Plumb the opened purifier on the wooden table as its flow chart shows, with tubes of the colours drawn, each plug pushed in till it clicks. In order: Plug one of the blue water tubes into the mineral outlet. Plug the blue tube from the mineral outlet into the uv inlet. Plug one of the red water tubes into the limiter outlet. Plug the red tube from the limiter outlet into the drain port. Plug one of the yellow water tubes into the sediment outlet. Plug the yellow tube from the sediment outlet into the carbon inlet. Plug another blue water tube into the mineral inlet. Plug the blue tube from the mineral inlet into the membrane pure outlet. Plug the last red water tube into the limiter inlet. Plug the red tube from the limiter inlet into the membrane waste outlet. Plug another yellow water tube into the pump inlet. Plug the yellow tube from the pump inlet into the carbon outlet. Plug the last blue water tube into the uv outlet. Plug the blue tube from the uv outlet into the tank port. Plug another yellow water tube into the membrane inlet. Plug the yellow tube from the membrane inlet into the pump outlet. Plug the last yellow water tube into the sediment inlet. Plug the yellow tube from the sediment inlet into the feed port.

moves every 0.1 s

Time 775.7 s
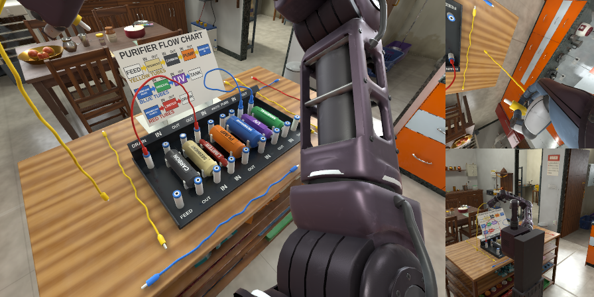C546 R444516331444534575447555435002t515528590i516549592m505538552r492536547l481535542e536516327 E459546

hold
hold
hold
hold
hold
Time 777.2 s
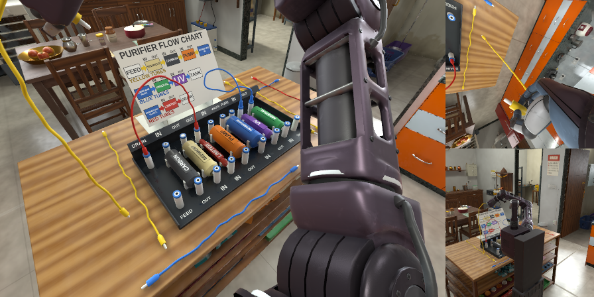C546 R444516332444534575447555435002t515528590i516549592m505538552r492536547l481535542e536516327 E459546

hold
hold
hold
hold
hold
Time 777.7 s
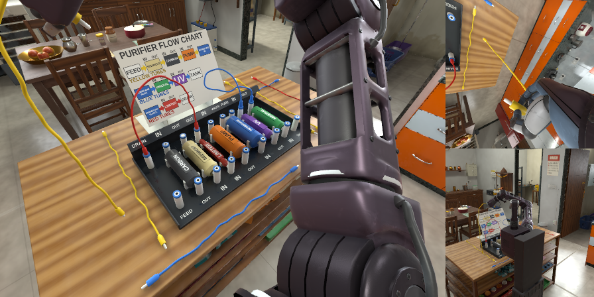C546 R444516332444534575447555435002t515528590i516549592m505538552r492536547l481535542e536516327 E459546

hold
hold
hold
hold
hold
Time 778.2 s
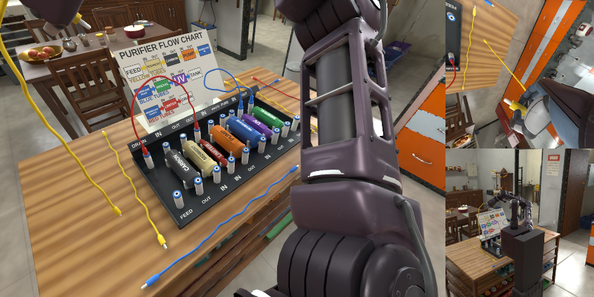C546 R444516332444534575447555435002t515528590i516549592m505538552r492536547l481535542e536516327 E459546

hold
hold
hold
hold
Rt504518489
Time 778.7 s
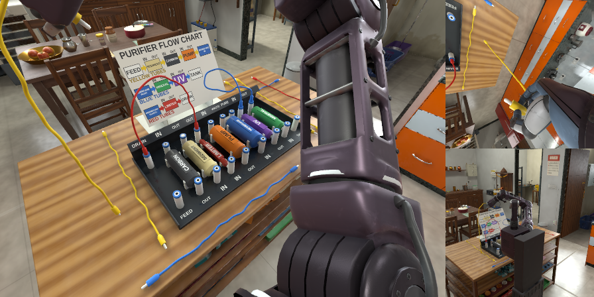C546 R444516332444534575447555435002t515528590i516549592m505538552r492536547l481535542e536516327 E459546

hold
hold
hold
hold
hold
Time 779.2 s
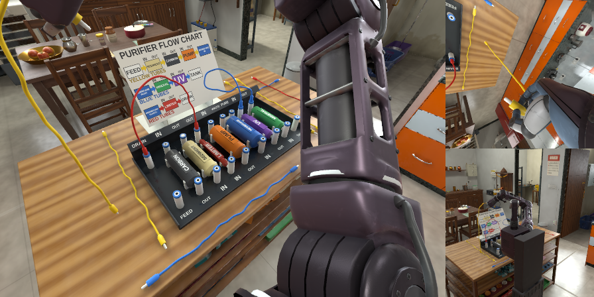C546 R444516332444534575447555435002t517528590i516549592m505538552r492536547l481535542e536516327 E459546

hold
hold
hold
hold
hold
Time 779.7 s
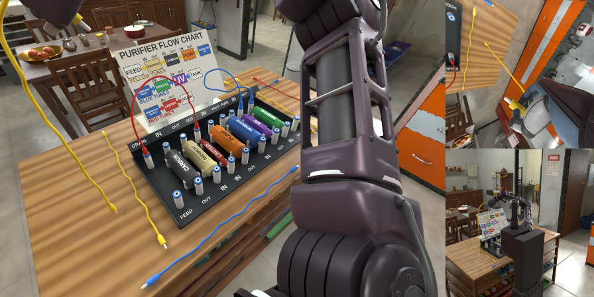C546 R444516332444534575447555435002t517528590i516549592m505538552r492536547l481535542e536516327 E459546

hold
hold
hold
Rt500518489
hold
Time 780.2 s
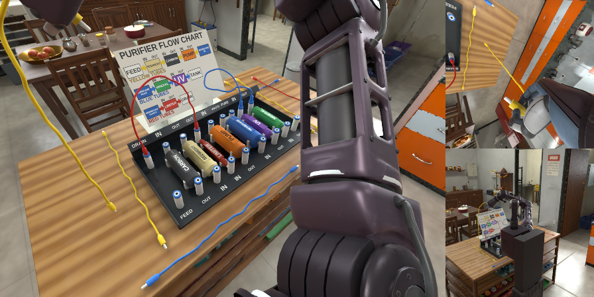C546 R444516332444534575447555435002t517528590i516549592m505538552r492536547l481535542e536516327 E459546

hold
hold
hold
hold
hold
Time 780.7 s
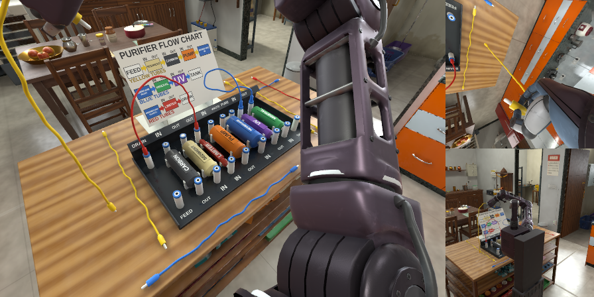C546 R444516332444534575447555435002t515528590i516549592m505538552r492536547l481535542e536516327 E459546

hold
hold
hold
hold
R498499498
